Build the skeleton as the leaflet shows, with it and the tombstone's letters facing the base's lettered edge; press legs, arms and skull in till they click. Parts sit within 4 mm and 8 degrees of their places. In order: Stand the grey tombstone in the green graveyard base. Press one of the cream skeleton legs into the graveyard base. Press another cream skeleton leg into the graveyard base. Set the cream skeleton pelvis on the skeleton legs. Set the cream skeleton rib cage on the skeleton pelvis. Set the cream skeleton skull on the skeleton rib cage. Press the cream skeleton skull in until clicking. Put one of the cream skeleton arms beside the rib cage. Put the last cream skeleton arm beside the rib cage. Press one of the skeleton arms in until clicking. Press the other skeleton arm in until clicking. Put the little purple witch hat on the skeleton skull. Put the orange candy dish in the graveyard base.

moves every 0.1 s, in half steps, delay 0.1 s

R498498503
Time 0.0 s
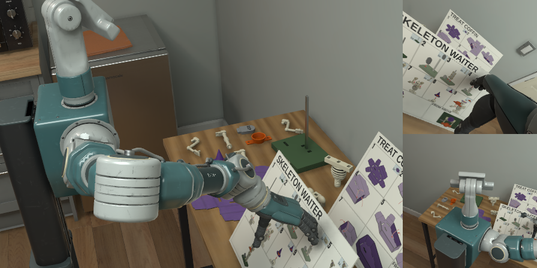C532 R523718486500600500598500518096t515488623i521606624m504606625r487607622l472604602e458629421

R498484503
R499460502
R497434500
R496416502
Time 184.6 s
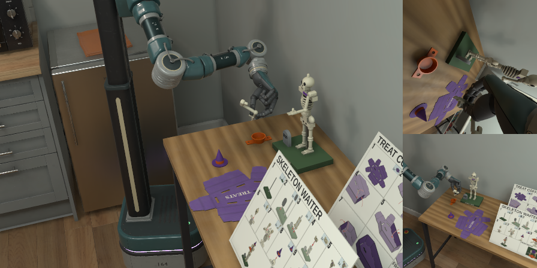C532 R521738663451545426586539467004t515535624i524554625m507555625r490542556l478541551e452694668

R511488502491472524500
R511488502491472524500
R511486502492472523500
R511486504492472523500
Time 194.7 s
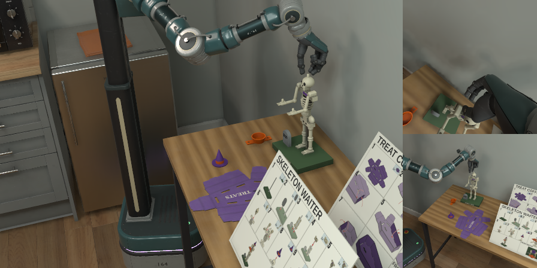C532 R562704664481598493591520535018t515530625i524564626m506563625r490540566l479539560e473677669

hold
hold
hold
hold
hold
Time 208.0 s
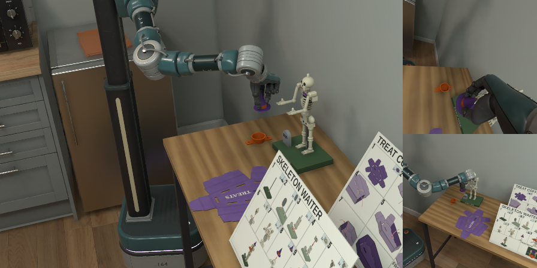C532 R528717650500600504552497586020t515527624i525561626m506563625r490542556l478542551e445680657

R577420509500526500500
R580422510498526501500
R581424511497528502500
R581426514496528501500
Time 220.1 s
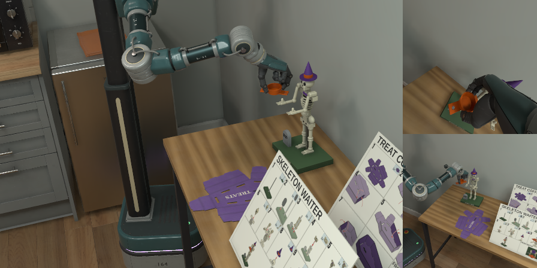C532 R536715664503600505596496529039t515519624i524573625m506574625r490542556l478542551e432682656

R505486466501538502500
R508488467498538501500
R509486468497538502500
R513486470497538502500
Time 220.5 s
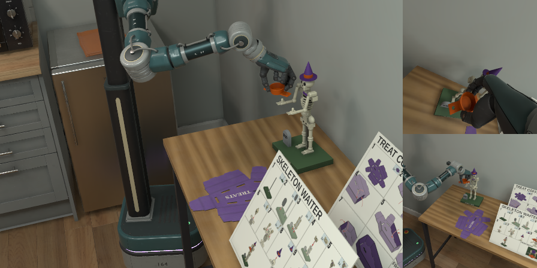C532 R537713656502600504600497501039t515519624i524573625m506574625r490542556l478542551e432681656

R517488472498538504500
R518490477498538504500
R519492478495536504500
R515500484495528504500
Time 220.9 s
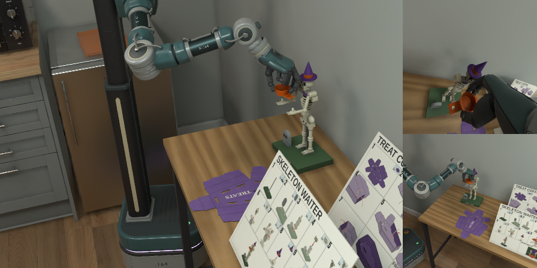C532 R541710650500600502596500473039t515519624i524573625m506574625r490542556l478542551e438679655

R510510487497522502500
R505518494498512501500
R502520499500506500500
R498516501
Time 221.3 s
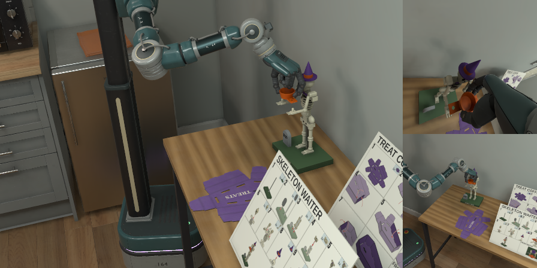C532 R544713647499600501592502460039t515519624i524573625m506574625r490542556l478542551e440681657

R497512502
hold
hold
hold
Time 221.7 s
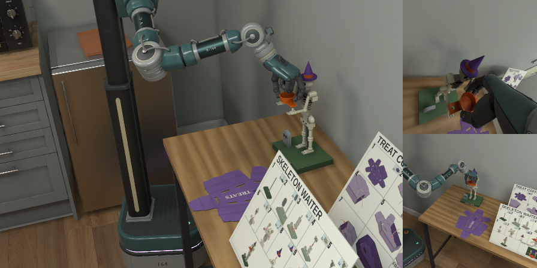C532 R544716647499600501592502460039t515519624i524573625m506574625r490542556l478542551e440682657

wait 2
R498506501497498500500
R498512501
R497514502
R497512502
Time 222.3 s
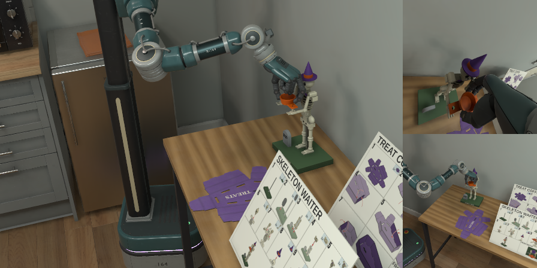C532 R544718647499600500592501461039t515519624i524573625m506574625r490542556l478542551e440683657

R497512502t501526493m500487497r500501500
R497510502
R498510501
R500508503
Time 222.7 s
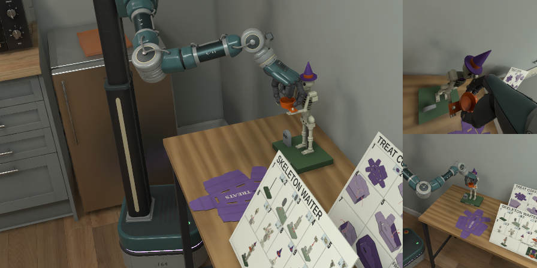C532 R544721647499600500592501461039t514519624i524573625m506574625r490543556l478542551e440684658

hold
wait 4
Rt501513498i499493499m500493499
Rt500501500i500500501m500499500
Rt500499500i500501500m500501500
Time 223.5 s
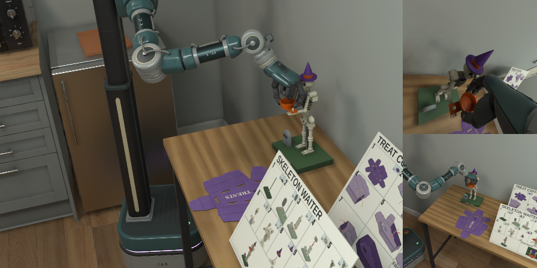C532 R544721647499600499592501460040t514519624i524573625m506574626r490543556l478542551e440684658

R497502502t500499500i500502500m500502500
Rt500499500i500502500m500502500
Rt500498500i500503500m500503500
Rt501493500i500508500m500510500r500498503l501498502
Rm501511500r500497504l500499503
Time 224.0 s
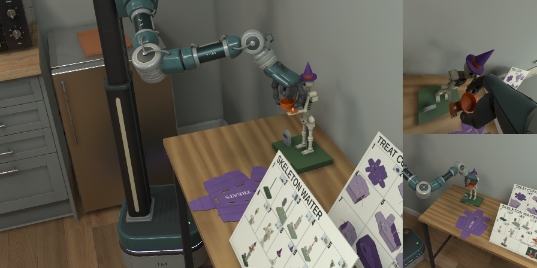C532 R544721647499600499592501461046t514516624i524576626m506576625r490543556l478542551e440684658

Rr500498507l501498506
Rt500499500m501501500
R497484502m500498500r500500504l500500503
R497462502r500500502l500500502
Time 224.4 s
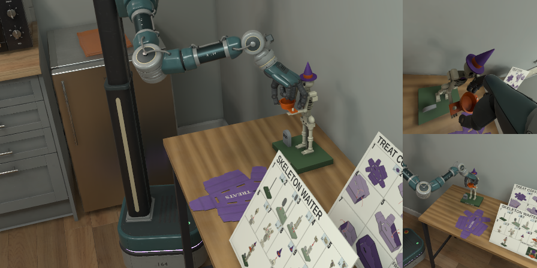C532 R544721647499600500592501461059t515510624i524583626m507585625r490540563l479539557e440684658

R496438501499500498500r500500502
R489422498r500500502
R476416495t500495500i499506500m500505500l501500501
R466416491t500491500i499509500m500508500
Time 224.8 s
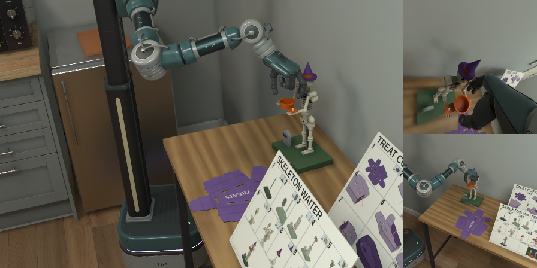C532 R543708646499600499592500461058t515510624i524583626m506584625r490540565l478539559e439677655

R464428489
R471444492e485466486
R480460497
R486472498
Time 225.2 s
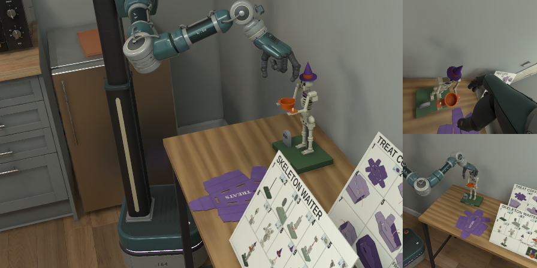C532 R536694643499600499592500460075t514502624i523591626m506591625r490540566l479539559e435670652

R490480500
R492486499
R493492500
hold
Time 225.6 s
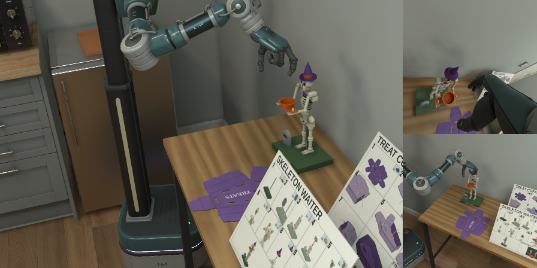C532 R535691643499600499592500461075t514501624i523591626m506592625r490540566l479539559e434669652

hold
hold
hold
hold
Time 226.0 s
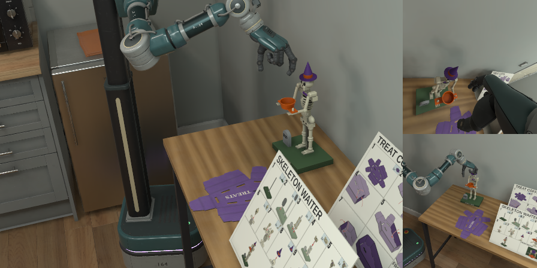C532 R535690643499600499592500460075t514501624i523591626m506592625r490540566l479539559e434669651

hold
hold
hold
hold
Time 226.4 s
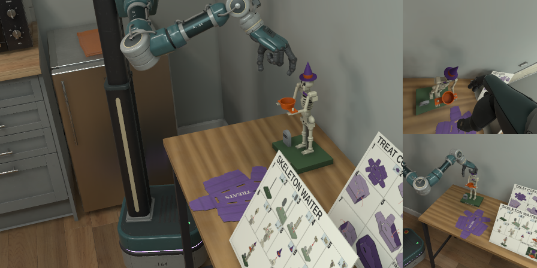C532 R535690643499600499592500460075t514501624i523591626m506592625r490540566l479539559e434669651

done
